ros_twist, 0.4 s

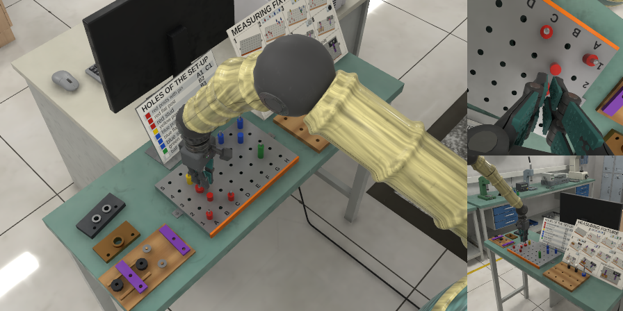R 817 -68 88, 1 0 -100, -32 95 0, 6. Camera 136 357 1212, 48 -38 -79, -64 -77 -3

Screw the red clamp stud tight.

twist: {linear: {x: 0.000, y: 0.001, z: 0.000}, angular: {x: 0.01, y: 0.01, z: 0.00}}
gripper: {position: 0.020}
